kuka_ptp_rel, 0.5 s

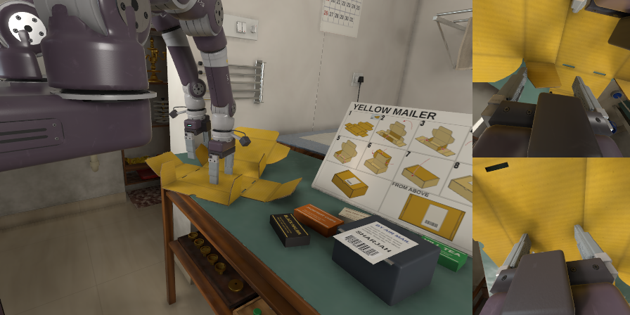R joints -24 62 23 67 1 28 -83, 478 -2 15, 0 0 -100, 96 28 0, 89. L joints -8 48 26 82 -9 17 -57, 503 137 67, 13 3 -99, -95 -28 -13, 94. Torso joints 743. Base. Camera -98 -565 328, 72 63 -30, 67 -75 4

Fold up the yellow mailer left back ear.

R: GRIP(89.5)
L: PTP_REL {A1 -1.27, A2 -4.06, A3 0.53, A4 4.24, A5 3.19, A6 1.36, A7 -2.34}
L: GRIP(93.8)
